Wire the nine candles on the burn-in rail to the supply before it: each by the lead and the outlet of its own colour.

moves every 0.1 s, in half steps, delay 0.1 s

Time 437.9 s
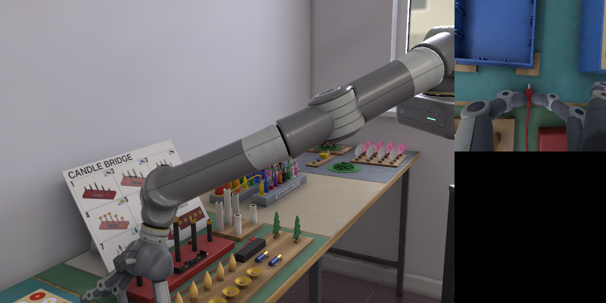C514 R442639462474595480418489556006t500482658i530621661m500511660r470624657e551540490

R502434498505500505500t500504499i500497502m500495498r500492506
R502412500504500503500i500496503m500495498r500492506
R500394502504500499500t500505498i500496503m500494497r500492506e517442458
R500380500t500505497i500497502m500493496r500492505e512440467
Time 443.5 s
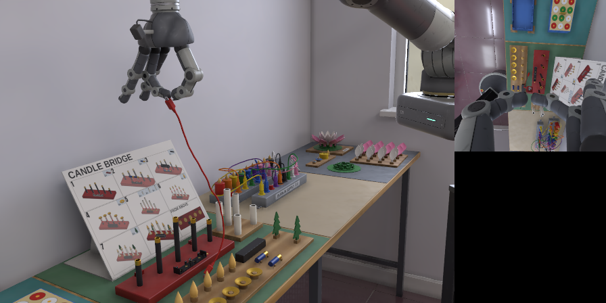C514 R465528494500600500417500556005t500483658i530611668m500511660r470607670e562472481

hold
hold
hold
hold
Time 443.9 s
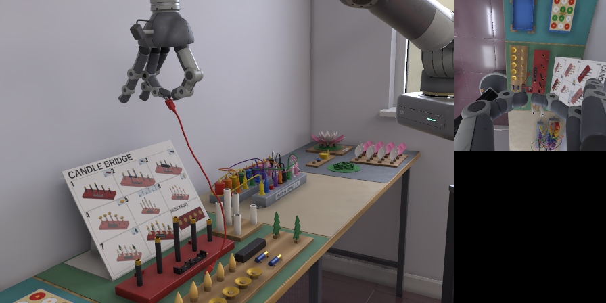C514 R465528494500600500417500556005t500483658i530611668m500511660r470607670e562472481

hold
hold
hold
hold
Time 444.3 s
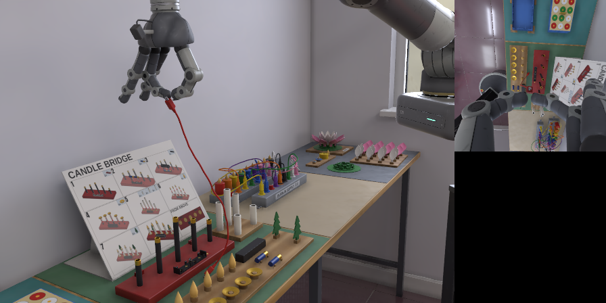C514 R465528494500600500417500556005t500483658i530611668m500511660r470607670e562472481

hold
hold
hold
hold
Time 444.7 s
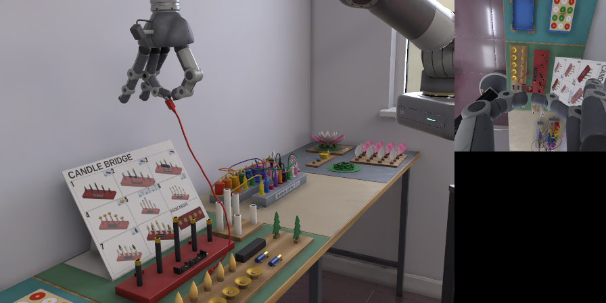C514 R465528494500600500417500556005t500483658i530611668m500511660r470607670e562472481

hold
hold
hold
hold
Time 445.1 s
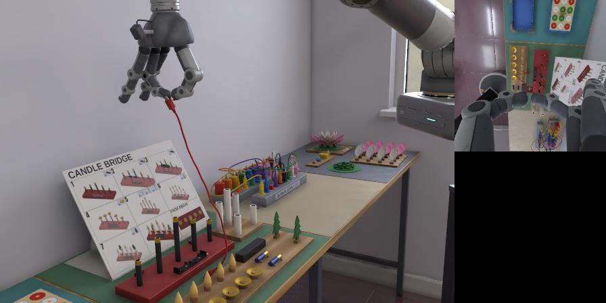C514 R465528494500600500417500556005t500484658i530611668m500511660r470607670e562472481

hold
hold
R500498500
R500496500
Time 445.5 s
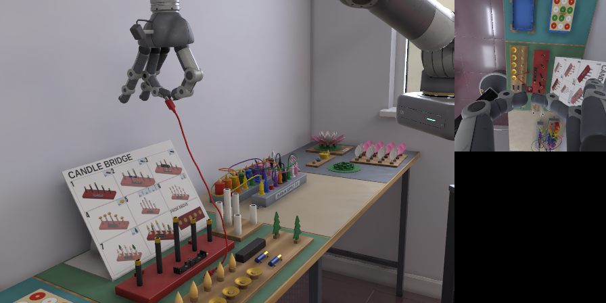C514 R465528494500600500417500556005t500484658i530611668m500511660r470607670e562472481

R500492500
R500486500500500502500
R500476502
R502468502499500504500
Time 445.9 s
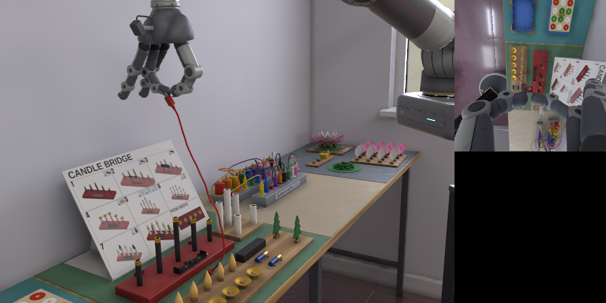C514 R465526494499600500417500556005t500484658i530611668m500511660r470607670e562471481

R503460507499502504500
R505454509499506504500
R506452513499510504500
R509452518500514502500
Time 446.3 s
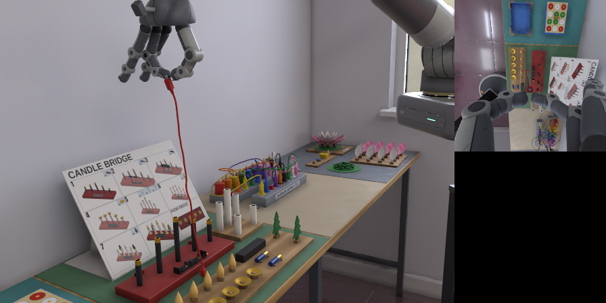C514 R466517496496600499419497559005t500484658i530611668m500511660r470607670e564467483

R512452524500520502500
R515452531500526502500i500504497m500495498
R520454538500532500500i500503498m500494497r500498501
R523456542500536500500t500503498i500501499r500497502
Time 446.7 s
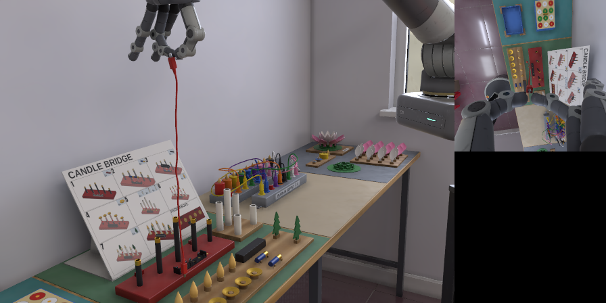C514 R468506502494600500431496572005t500483658i530611668m500511660r470607670e567461485

R526460549500542500500t500504498i500499501m500493496r500495503e509478508
R529466556500548498500i500497502m500492496r500494503
R534476565501554496500t500505497i500495503m500492495
R537484571499558496500i500496502r500496502
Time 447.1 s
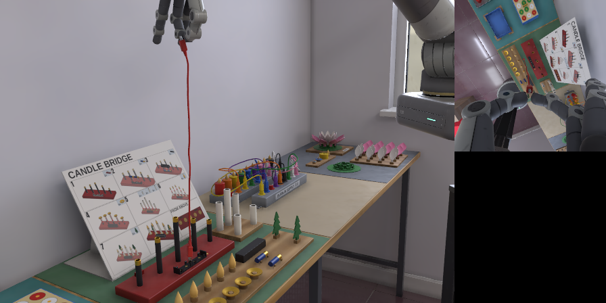C514 R475498513495600502460497591004t500483658i530610669m500511660r470601673e570455487

R540492576498560498500i500496502r500495502
R543496578498564498500i500495503
R547500579499564496500i500494504
R550500586499564496500e503492509
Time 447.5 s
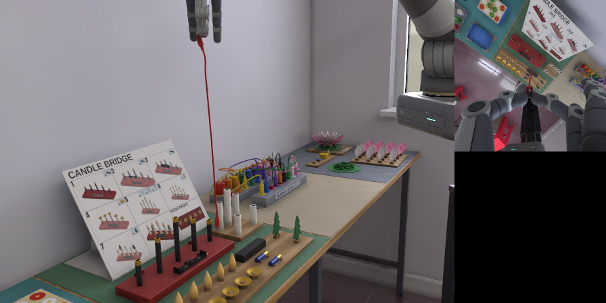C514 R484496530498600501507499600004t500483658i530604672m500511660r470596676e572451489

R552500588498566498500
R554500586498566500500i500500499r500499501
R559500585500564500500
R563500586500564498500
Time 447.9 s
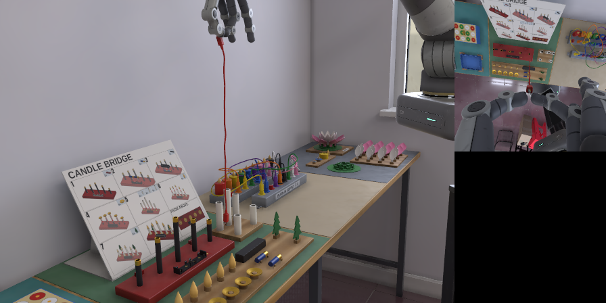C514 R496497549499600500555501583004t500483658i530600674m500511660r470595676e573448491

R565500584500566498500i500496502
R569498583502566498500e494498509
R571498581502564498500i500494503e492500509
R572502577500564498500e491498515
